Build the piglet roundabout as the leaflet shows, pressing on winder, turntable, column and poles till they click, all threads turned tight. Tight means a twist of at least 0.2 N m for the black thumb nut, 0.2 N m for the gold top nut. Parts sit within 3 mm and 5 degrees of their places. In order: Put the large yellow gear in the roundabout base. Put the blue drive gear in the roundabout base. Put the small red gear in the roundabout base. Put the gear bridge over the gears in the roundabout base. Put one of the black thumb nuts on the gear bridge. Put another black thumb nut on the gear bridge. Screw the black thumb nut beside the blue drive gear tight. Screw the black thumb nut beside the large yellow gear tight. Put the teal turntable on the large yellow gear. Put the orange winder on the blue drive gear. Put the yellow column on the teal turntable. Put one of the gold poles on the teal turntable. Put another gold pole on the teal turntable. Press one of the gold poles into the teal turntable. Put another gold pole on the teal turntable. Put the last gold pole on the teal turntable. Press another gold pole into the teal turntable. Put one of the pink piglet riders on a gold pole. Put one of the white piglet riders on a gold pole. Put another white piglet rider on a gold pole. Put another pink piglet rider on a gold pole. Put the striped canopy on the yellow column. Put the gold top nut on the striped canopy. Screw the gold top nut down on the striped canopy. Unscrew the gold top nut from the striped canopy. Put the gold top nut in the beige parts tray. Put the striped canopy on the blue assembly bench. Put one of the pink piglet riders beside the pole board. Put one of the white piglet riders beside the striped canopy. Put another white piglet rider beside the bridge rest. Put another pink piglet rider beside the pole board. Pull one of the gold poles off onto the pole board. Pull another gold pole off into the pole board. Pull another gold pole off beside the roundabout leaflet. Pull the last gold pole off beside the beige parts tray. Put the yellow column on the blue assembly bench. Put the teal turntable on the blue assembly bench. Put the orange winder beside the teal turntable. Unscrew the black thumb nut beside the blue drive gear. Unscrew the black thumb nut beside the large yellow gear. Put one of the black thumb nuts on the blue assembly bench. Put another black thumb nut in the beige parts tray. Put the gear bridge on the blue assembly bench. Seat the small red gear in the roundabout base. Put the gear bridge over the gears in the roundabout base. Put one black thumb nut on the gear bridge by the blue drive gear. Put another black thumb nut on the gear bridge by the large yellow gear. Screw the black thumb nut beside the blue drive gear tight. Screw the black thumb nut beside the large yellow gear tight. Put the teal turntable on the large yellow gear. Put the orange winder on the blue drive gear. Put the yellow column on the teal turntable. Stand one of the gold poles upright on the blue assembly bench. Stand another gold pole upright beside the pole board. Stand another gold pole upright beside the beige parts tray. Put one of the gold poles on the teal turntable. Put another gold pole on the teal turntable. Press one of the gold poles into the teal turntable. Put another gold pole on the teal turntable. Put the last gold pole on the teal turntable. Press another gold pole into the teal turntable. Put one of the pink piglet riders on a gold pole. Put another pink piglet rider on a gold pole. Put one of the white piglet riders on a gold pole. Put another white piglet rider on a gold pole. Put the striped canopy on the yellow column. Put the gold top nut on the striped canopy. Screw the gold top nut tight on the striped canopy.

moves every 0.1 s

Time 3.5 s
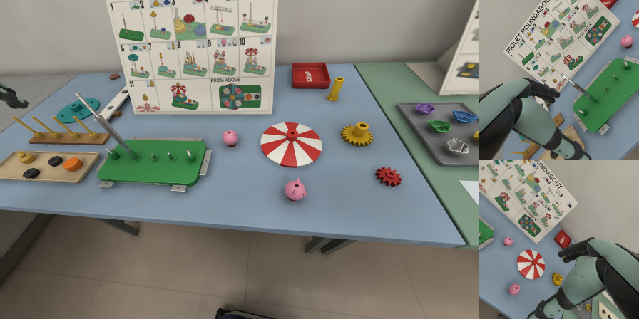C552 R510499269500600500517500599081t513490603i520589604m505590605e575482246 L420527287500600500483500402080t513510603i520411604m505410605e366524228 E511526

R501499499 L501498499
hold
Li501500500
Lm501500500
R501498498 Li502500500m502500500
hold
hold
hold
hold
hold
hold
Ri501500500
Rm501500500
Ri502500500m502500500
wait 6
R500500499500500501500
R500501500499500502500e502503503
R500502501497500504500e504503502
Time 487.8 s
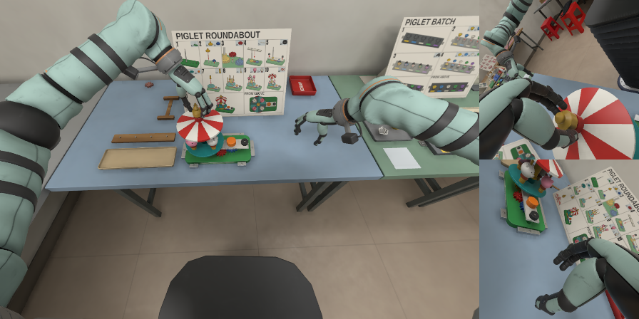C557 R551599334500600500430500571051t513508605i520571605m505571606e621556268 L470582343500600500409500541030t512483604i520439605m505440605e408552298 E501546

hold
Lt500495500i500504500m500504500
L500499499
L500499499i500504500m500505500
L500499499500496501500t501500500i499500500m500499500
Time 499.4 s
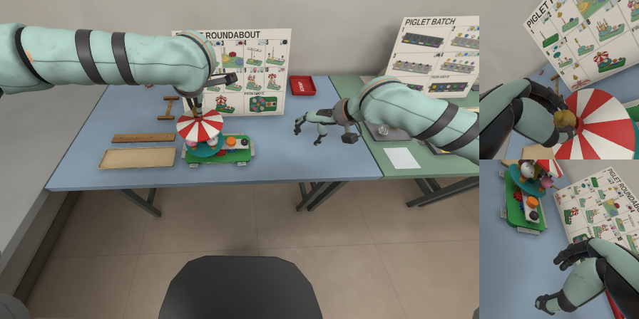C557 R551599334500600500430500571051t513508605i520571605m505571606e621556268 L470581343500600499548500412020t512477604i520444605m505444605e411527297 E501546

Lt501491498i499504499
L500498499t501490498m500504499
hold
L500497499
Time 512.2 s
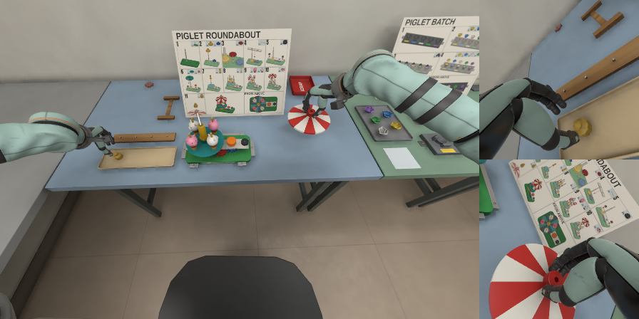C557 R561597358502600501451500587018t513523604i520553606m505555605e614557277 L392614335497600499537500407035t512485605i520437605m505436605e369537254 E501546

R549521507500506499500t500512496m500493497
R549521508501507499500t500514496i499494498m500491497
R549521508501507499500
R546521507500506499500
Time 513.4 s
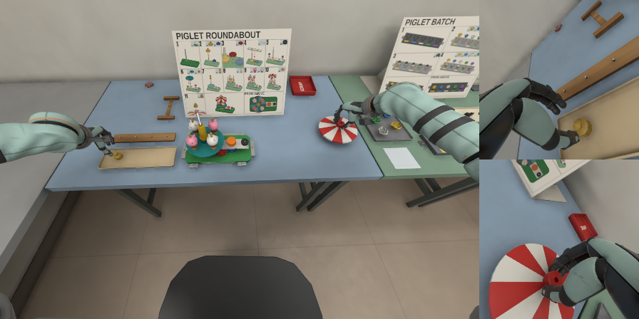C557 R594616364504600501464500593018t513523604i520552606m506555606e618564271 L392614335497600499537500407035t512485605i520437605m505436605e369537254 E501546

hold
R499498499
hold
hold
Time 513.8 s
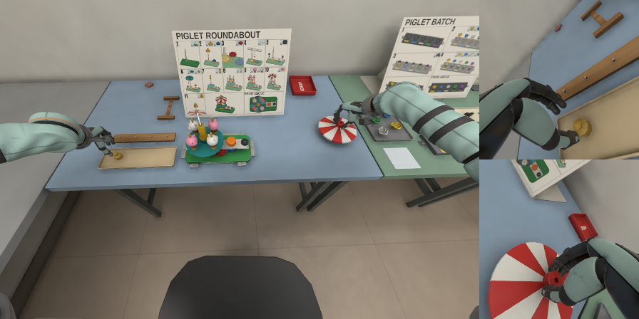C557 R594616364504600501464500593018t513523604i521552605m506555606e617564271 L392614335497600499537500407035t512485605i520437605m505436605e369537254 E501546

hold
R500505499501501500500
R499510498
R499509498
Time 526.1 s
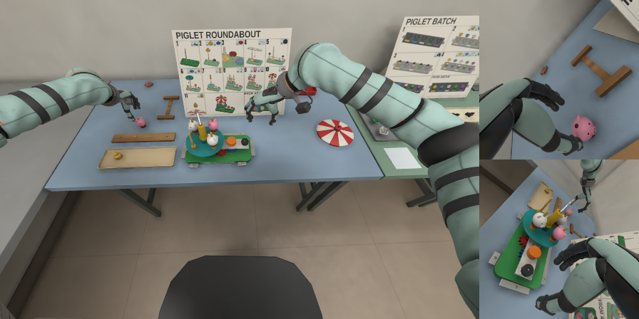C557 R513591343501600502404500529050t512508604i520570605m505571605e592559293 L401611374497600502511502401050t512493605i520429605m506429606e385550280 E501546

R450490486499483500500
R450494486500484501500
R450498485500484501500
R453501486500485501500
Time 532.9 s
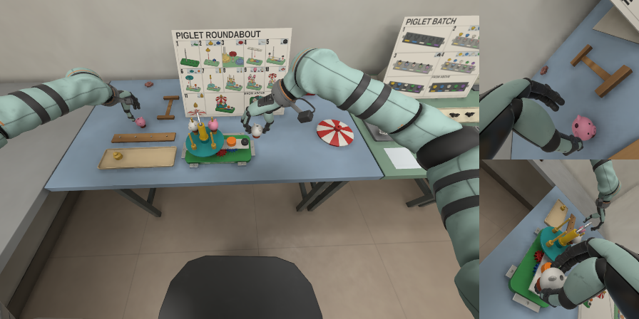C557 R515592334500600502402500518028t513518604i520558605m506559606e597562290 L401611374498600502511502401050t512493605i520429605m506429606e385550280 E501546

R553516498500511499500
R553516498500511500500
R553516499500512500500
R552515498500512499500
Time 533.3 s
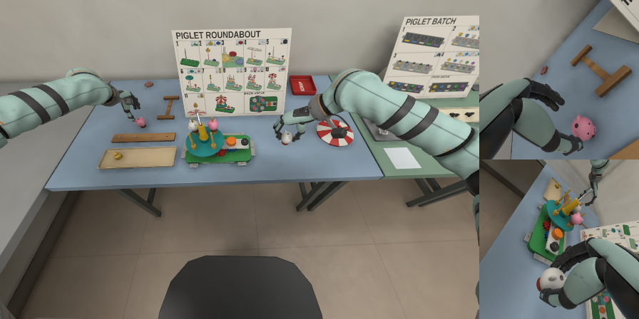C557 R538600334501600502407500536028t513518604i520558605m506559606e613563276 L401611374498600502511502401050t512493605i520429605m506429606e384550280 E501546

R552515498500511499500
R552516498500511499500
R552516499500512499500
R552515499501512499500
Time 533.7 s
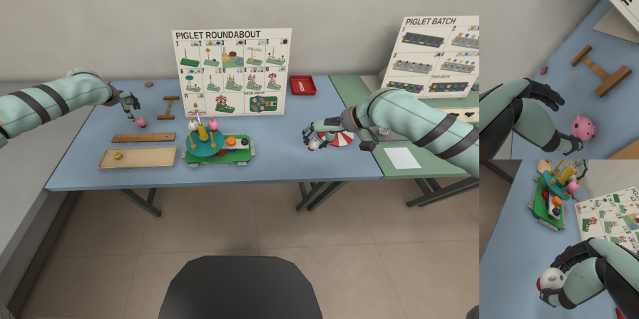C557 R561608333502600502414500552028t513518604i520558605m506559606e624562262 L401611374497600502511502401050t512493605i520429605m506429606e384550280 E501546

R549515498501511500500
R539517498500508500500
R526518499500506499500
R512511499
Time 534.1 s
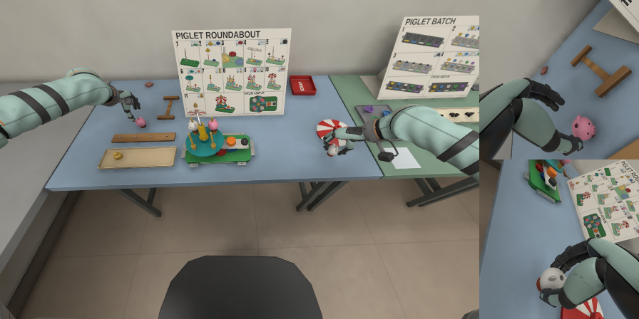C557 R578616333502600503422500563028t513518604i520558605m506559606e628562253 L401611374497600502511502401050t512493605i520429605m506429606e384550280 E501546

R503502499
hold
hold
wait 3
R499499499
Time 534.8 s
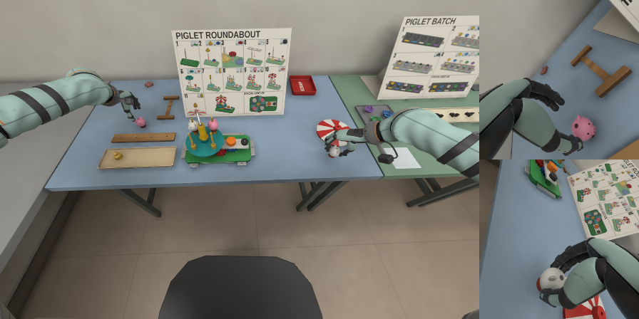C557 R579617333503600503422500563028t513518604i520558605m506559606e628562253 L401611374497600502511502401050t512493605i520429605m506429606e384550280 E501546

hold
R499498499
hold
hold
R500505500
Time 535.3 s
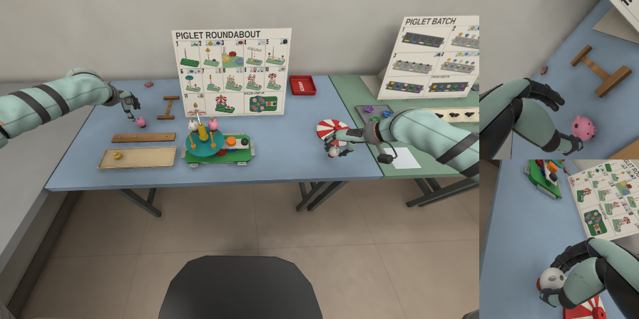C557 R579617333503600503422500563028t513518604i520558605m506559606e628562253 L401611374497600502511502401050t512493605i520429605m506429606e384550280 E501546

R500511500501500501500
R500510499
R500507499
R500504499
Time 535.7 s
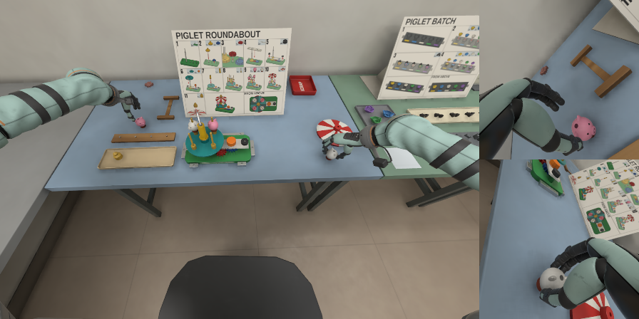C557 R579621333502600503422499563028t513518604i520558605m506559606e627565253 L401611374497600502511502401050t512493605i520429605m506429606e384550280 E501546

R500503499
hold
hold
Rt500507499i500498500m500496499 L516493493500501500500
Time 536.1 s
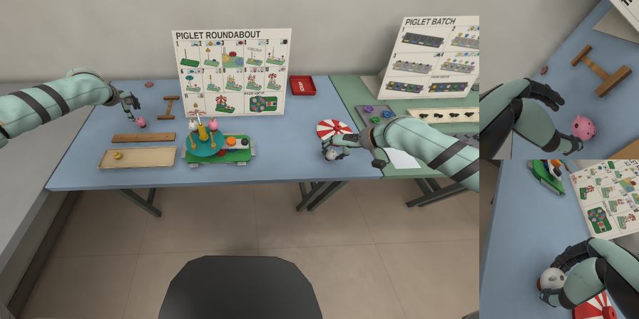C557 R579622333502600504422499563028t513518604i520558605m506559606e627566253 L401611375497600502511502401050t512493605i520429605m506429606e385550281 E501546

R500499499t500502500i500499500m500499500 L533487486499502500500
Rt500499500i500501500m500501500 L540483483499502500500
Rt500499500i500501500m500501500 L542482483500503499500e501489501
R500498499t500498500i500502500m500502500 L543483482500503499500e504489505
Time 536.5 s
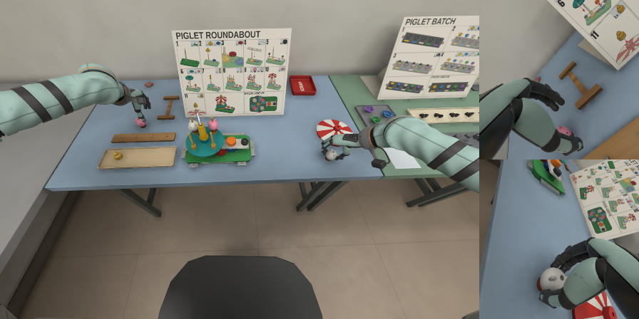C557 R579622333502600503422499563031t513516604i520559605m506560606e627566253 L417605368498600501507502400051t512493605i520429605m506429606e384546280 E501546

R500496499t500498500i500503500m500503500 L544483482499503499500
R500487499t500494500i500506500m500507500 L543483482499503499500
R499477498t500492500i500510500m500510499 L543483482499503499500
R499473498t500494500 L543483482499503499500
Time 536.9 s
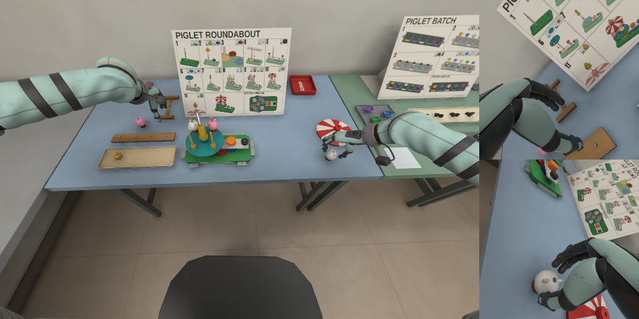C557 R579617333502600504422499563042t513511604i520565605m506567606e628563253 L436598360499600501503501400051t512493605i520429605m506429606e386543282 E501546

R499475498 L543483482499503499500
R499484498m500501500 L543483482499503500500
L541485483500503500500
L532492487500502499500
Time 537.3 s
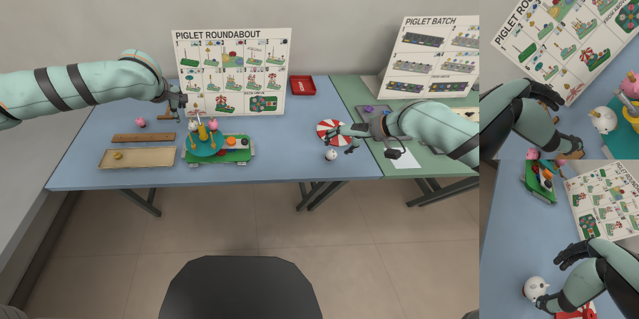C557 R579611333502600504422499563050t512508604i520570605m506571605e629559253 L455592353499600500499500400051t512493605i520429605m506429606e392540288 E501546

L522499491
L511501494499501500500
hold
R499498499
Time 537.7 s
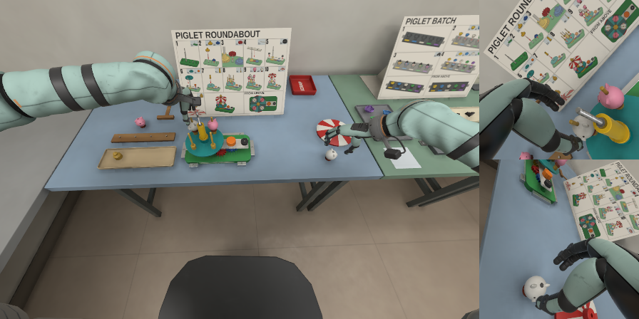C557 R579611333502600503422499563050t512508604i520570605m506571605e628559253 L461592350499600500497500400051t512493605i520429605m506429606e395540290 E501546

hold
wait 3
L498498499
hold
hold
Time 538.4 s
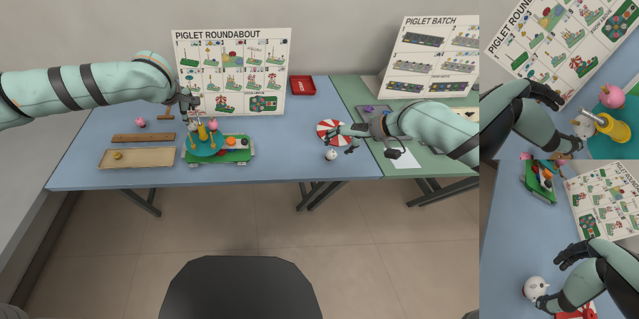C557 R579611333502600503422499563050t512508604i520570605m506571605e628559253 L461592350499600500497499400051t512493605i520429605m506429606e395540290 E501546

hold
L501507499501500499500
L501516499
L500520499
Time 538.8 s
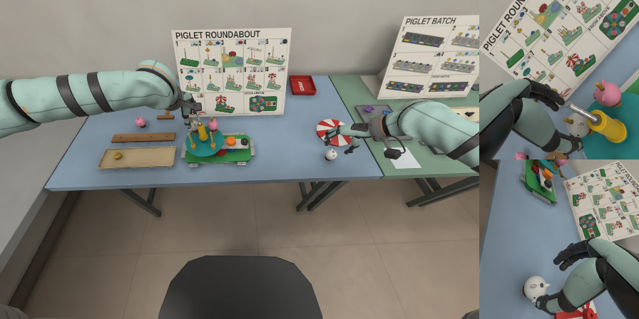C557 R579611333502600503422499563050t512508604i520570605m506571605e628559253 L461596350500600500497500400051t512493605i520429605m506429606e395542290 E501546

L500519499
L500516499
L500511499
L499505498
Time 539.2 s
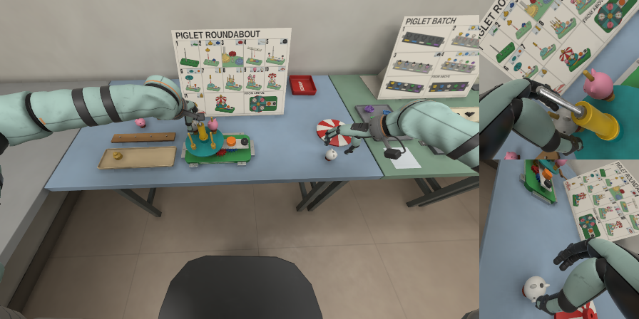C557 R579611333502600503422499563050t512508604i520570605m506571605e628559253 L461603350500600500497500400051t512493605i520429605m506429606e395547290 E501546

hold
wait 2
Lt500496500i500505500m500505500
hold
Li500505500m500506500
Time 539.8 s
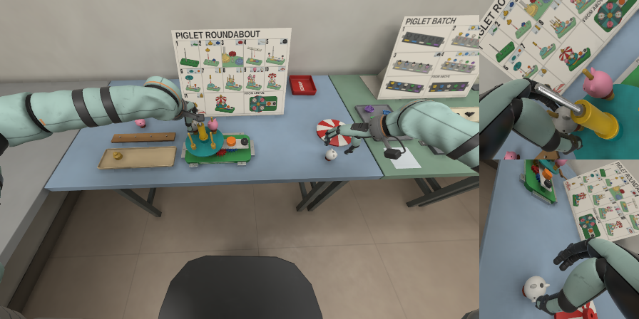C557 R579611333502600503422499563050t512508604i520570605m506571605e628559253 L461603350500600500497500400045t512490605i520433605m506432606e395547290 E501546

Lt500496500i500505500m500506500
Lt500496500i500505500m500506500
Li500505500m500506500
Lt500496500i500505500m500506500
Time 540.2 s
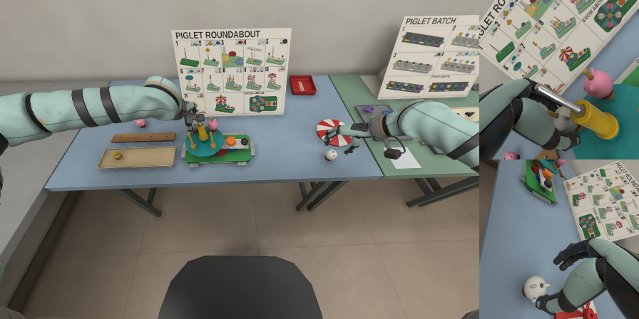C557 R579611333502600503422499563050t512508604i520570605m506571605e628559253 L461603350500600500497500400035t513486605i520438605m506439606e395547290 E501546

Lt500495500i500505500m500506500
Lt500495500i500505500m500501500
Lt500499499i500505500m500500499
Lt500495499i500502499m500504498
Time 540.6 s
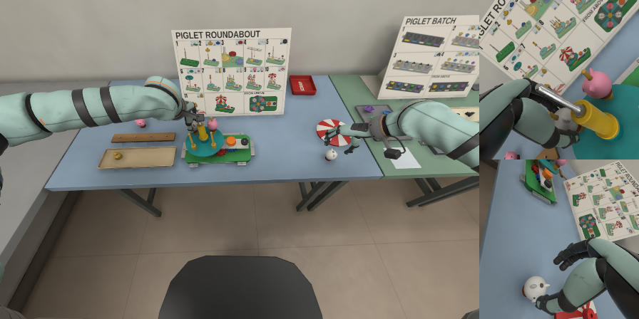C557 R579611333502600503422499563050t512508604i520570605m506571605e628559253 L461603350500600500497500400030t512484605i520442606m506441606e395547290 E501546

L500499499t501491498i499503499m499507498
L500496499t501492499m500506499
L500490499m500504499e501493501
L500484499m500504499e500489500
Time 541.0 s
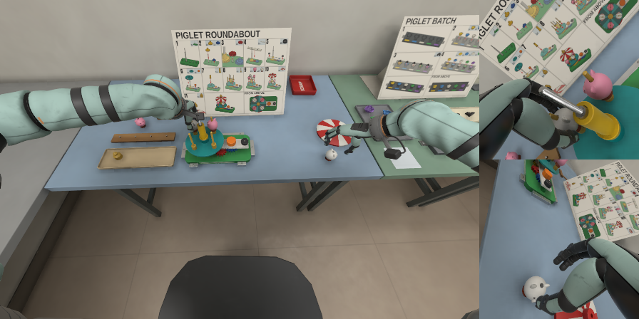C557 R579611333502600503422499563050t512508604i520570605m506571605e629559252 L461602350500600500497500400028t513484605i520443605m506443606e395545290 E501546

L500480498
L499477499
L499477499
L500477499i500503499
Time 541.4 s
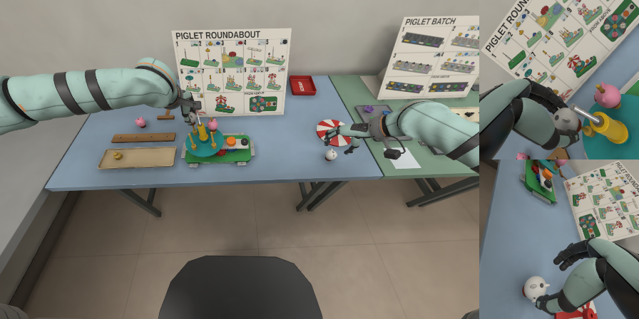C557 R579611333502600503422499563050t512508604i520570605m506571605e628559253 L461593350500600500497500400028t513484605i519442605m505443606e395541290 E501546

L500478499m500505498
L499482499t500492498
L499491499t500492499
Lt500491499
